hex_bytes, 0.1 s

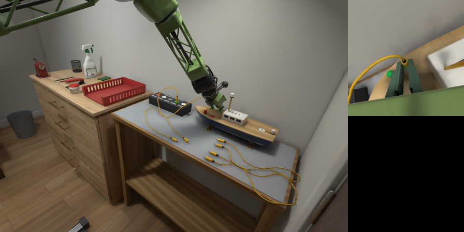R 276 402 861, 55 71 44, 62 1 -79, 12. Base. Camera 1345, 3 48 88, 100 -6 0

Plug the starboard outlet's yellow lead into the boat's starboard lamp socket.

7D97FE827800800800FFF800800800
